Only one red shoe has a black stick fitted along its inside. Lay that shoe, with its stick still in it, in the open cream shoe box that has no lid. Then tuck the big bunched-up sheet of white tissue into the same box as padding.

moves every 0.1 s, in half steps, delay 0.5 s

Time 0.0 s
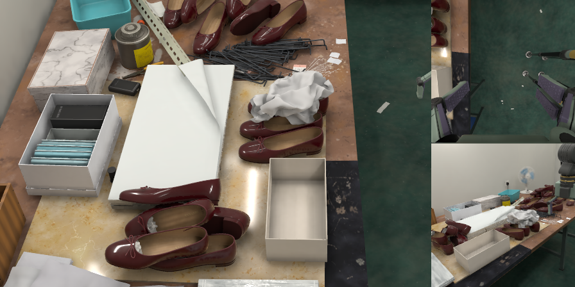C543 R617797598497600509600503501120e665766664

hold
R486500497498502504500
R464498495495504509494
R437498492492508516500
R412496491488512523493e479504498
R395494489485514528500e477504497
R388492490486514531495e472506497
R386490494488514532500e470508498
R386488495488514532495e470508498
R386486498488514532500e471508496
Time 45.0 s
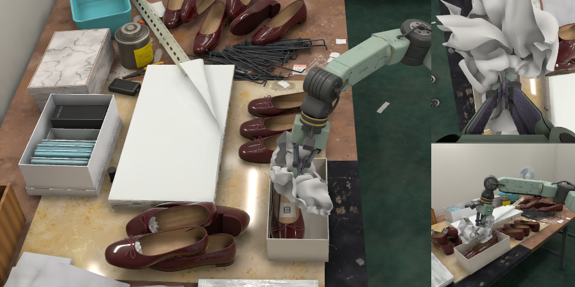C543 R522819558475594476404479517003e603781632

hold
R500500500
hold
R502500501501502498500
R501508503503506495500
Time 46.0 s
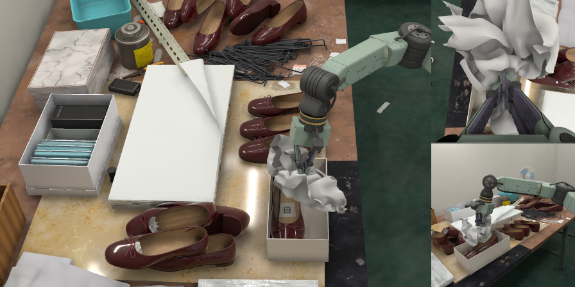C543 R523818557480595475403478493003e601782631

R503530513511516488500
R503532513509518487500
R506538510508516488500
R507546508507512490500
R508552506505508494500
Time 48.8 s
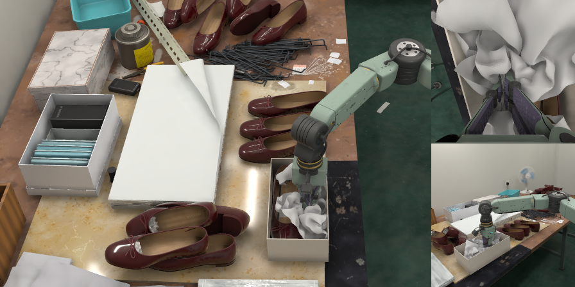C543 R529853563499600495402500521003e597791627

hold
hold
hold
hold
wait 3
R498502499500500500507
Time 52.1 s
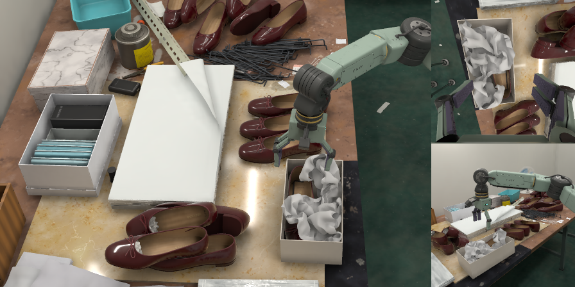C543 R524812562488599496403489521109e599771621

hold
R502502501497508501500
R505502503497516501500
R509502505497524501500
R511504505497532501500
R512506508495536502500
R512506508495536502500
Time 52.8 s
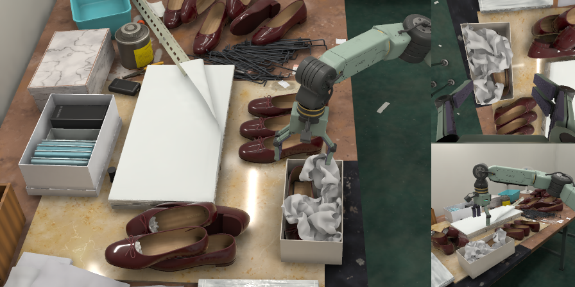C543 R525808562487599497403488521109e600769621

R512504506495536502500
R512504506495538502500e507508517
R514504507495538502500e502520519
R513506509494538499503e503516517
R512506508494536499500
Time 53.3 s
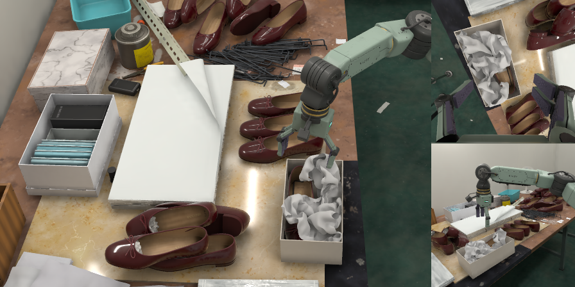C543 R527809563485599497411488544109e602768624

R512504506495536502500
R512504506495538502500
R512504506495538502500
R512506506496536500500
R514506507496536500500e505508512
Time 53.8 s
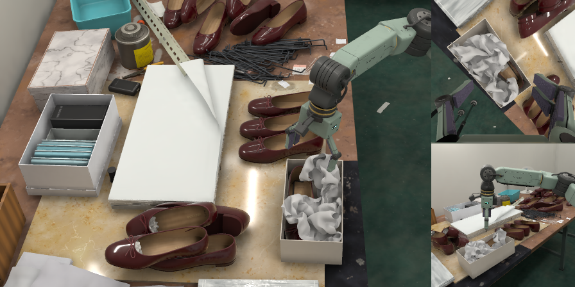C543 R530810565483598497431490572109e604770629

R514504507495536502500e500522513
R512506508495536502500e503516513
R512508508495538502500e506504510
R512512506496536500500
R512530506496534500500
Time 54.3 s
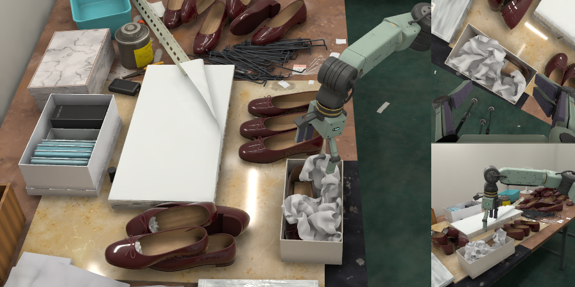C543 R533812567481598499460493591112e607768632

R512550504496532500500
R509566500497524501500
R505574494497518501500
R501574485
R499570479
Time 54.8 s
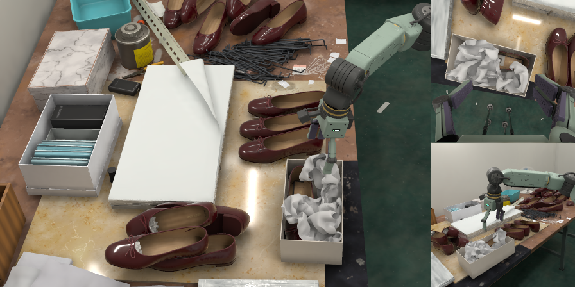C543 R537814569479598501493497600112e608771635

R497562480
R497556485
R496554491
R496552494
R496552495
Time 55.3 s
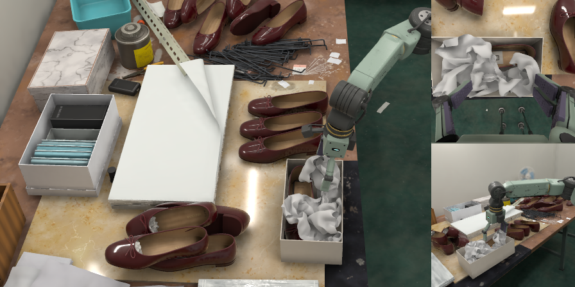C543 R539830568479598502513500599112e608776637

R497554496
R497554496
R497550496
R496536498498500499496
R498520499498500499509
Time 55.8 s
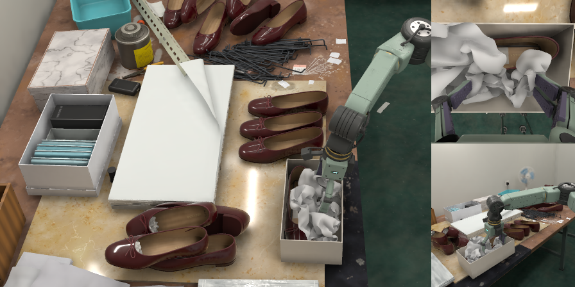C543 R538845565479598503513500599112e604782635

hold
hold
hold
hold
hold
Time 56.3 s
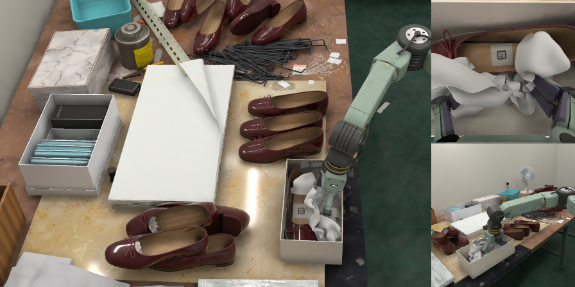C543 R537854564479598502512500599111e603787635

R499504502
hold
R499492502500500500506
R499470502
R500442500
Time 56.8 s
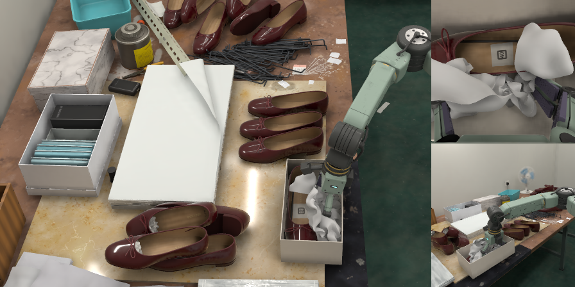C543 R537855564479598502513501599113e603788635

R500420500
R500410500
R500408500
R501402498499500502500
R504402497496500507500
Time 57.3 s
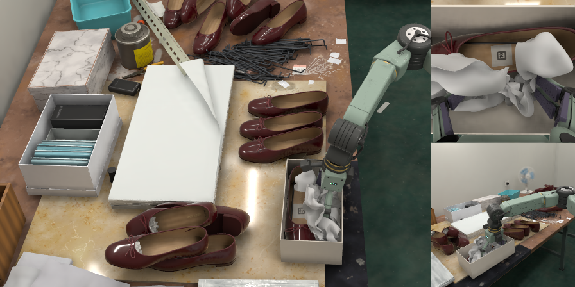C543 R537851564479598502513501599119e603786635

R505402496494500512500e520468508
R507402495491500513500e520476513
R507414495491498513500e512496513
R506434496495498511500e504506509
R504464497496500507500e502506505
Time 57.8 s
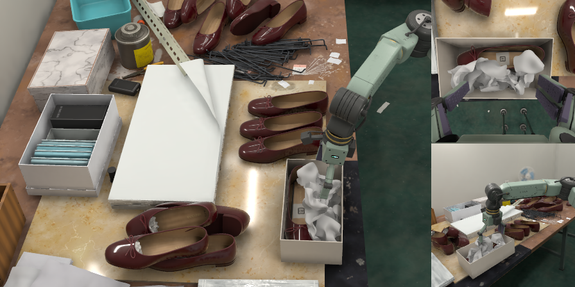C543 R537827563477597501513502599120e606775634

R499486497
hold
R500500500
hold
hold
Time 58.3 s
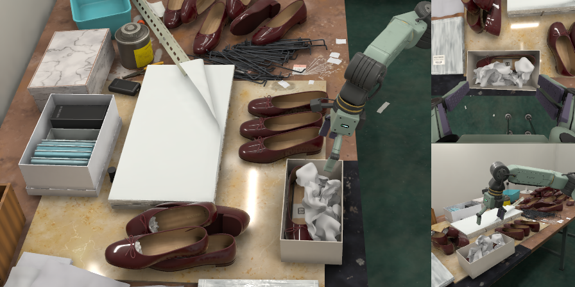C543 R539805562467594495511509599120e610771637

hold
hold
hold
hold
hold
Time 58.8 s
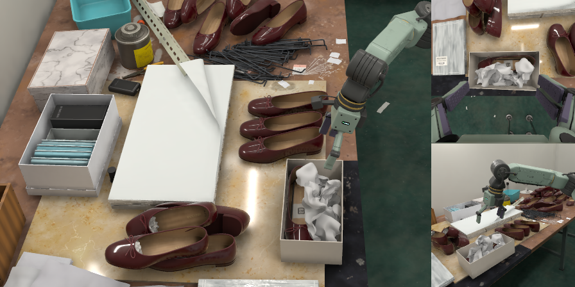C543 R539804562466594494511510599120e610771637

hold
hold
hold
hold
hold
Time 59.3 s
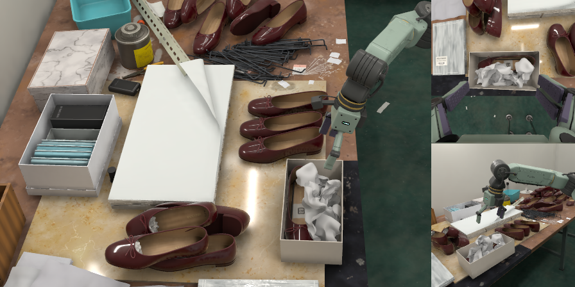C543 R539804562466594494511510599120e610771637

done
